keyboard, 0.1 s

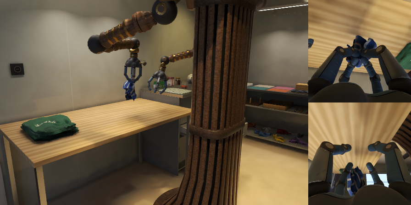R 13 320 1889, -29 91 -30, 6 -30 -95, 76, tips 0 -48 179, 48 0 179, 0 48 179, -48 0 179. L -168 211 1703, -7 100 5, 19 6 -98, 11, tips 0 15 173, 12 0 173, 0 -15 173, -14 1 173. Base. Camera 1319, 0 22 98, 100 0 0

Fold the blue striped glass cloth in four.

L> x11
